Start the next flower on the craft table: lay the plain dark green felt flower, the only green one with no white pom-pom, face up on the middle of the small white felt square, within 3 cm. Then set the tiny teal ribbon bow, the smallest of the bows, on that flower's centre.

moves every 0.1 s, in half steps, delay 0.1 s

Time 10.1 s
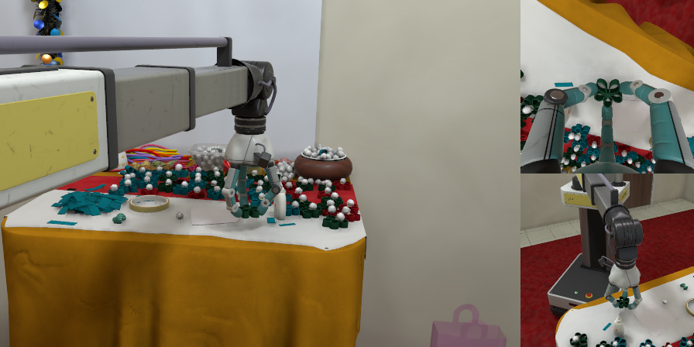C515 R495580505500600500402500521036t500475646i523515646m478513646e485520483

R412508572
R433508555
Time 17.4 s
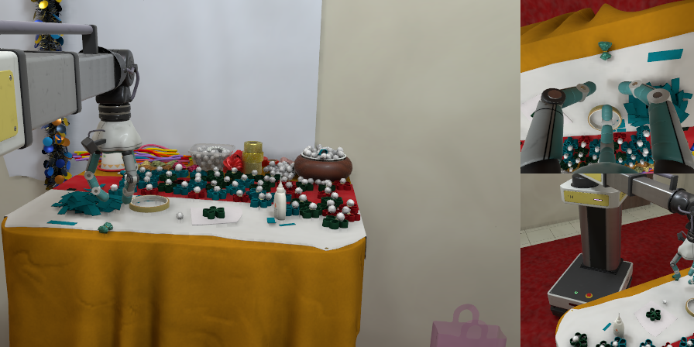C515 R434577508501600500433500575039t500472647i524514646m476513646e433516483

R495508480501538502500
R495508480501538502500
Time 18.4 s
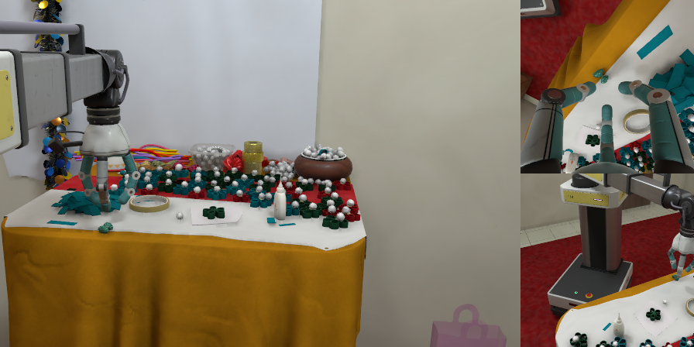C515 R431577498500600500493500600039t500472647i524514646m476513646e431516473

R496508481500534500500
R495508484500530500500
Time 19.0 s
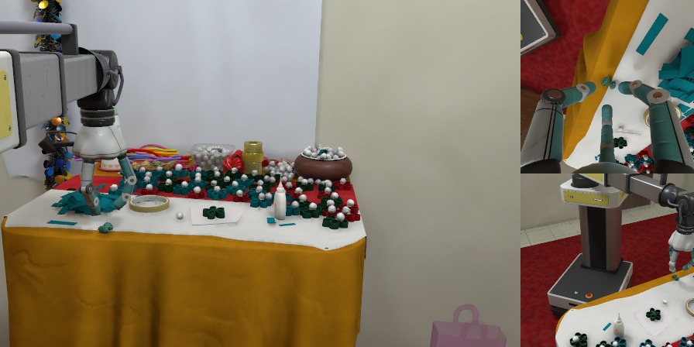C515 R430577493500600500523500597039t500472647i524514646m476513646e430516468

hold
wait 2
R500518500e500510500
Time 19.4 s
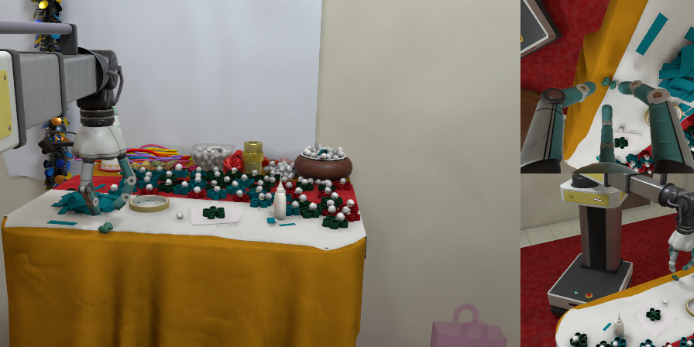C515 R430577493500600500523500597039t500472647i524514646m476513646e430516468

R500534500e500528500
R500552500e500542500
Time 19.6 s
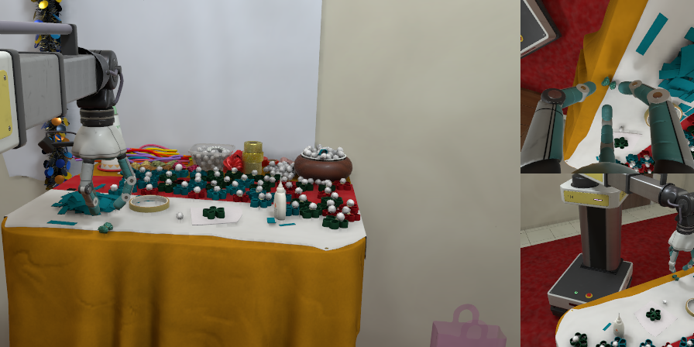C515 R430577493500600500523500597039t500472647i524514646m476513646e430517468

R500558500e500548500
R502554499e500546500
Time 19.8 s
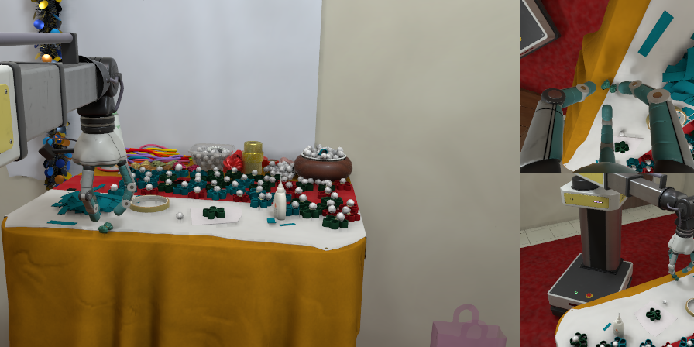C515 R430581493500600500523500597039t500472647i524514646m476513646e430521468

R500538500e500530500
hold
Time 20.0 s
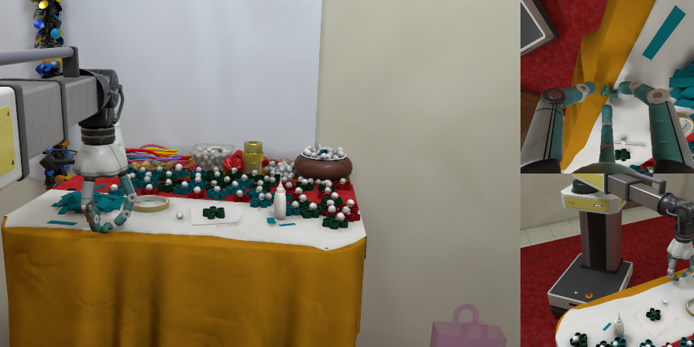C515 R430586493500600500523500597039t500472647i524514646m476513646e430526468

R500508500
hold
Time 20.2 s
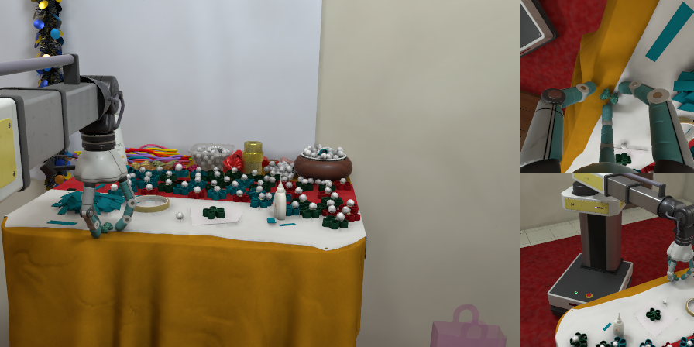C515 R430588493500600500523500597039t500472647i524514646m476513646e430527468

hold
hold
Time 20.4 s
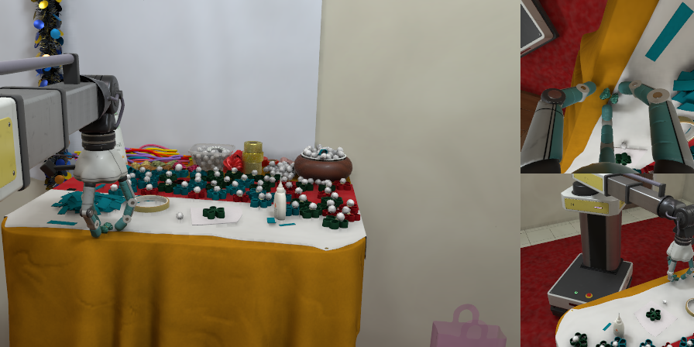C515 R430588493500600500523500597039t500472647i524514646m476513646e430527468

Rt500503500i498499500m502499500
Rt500505500i496498500m504498500
Rt500505500i496498500
Rt500505500i496498500m504498500
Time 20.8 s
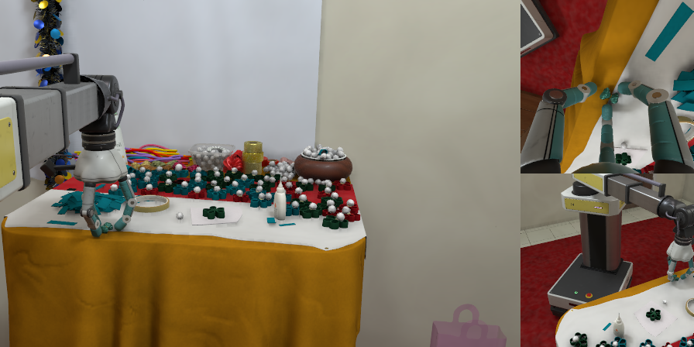C515 R430588493500600500523500597035t500475647i522513646m478512646e430527468

Rt500505500i496498500m504498500
Rt500505500i496498500m504498500
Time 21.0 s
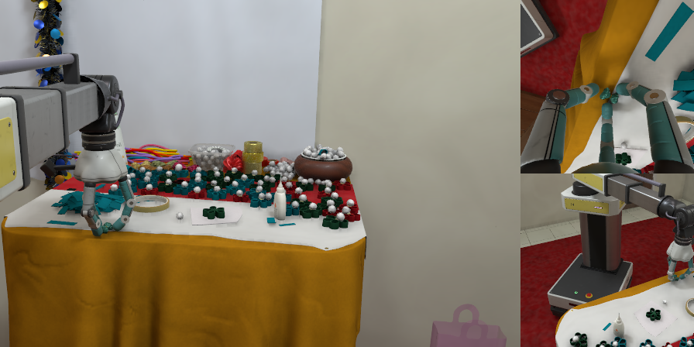C515 R430588493500600500523500597029t500478647i520512646m480511646e430527468

Rt500505500i496497500m504498500
Rt500505500i496497500m504498500
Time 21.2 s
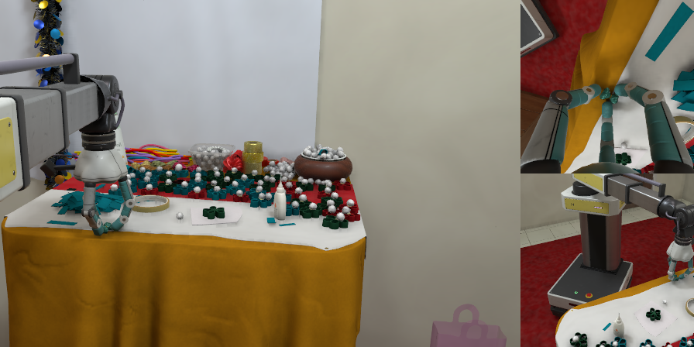C515 R430588493500600500523500597022t500482647i517510646m483510646e430527468

Rt500505500i496497500m504498500
Rt500505500i496498500m504498500
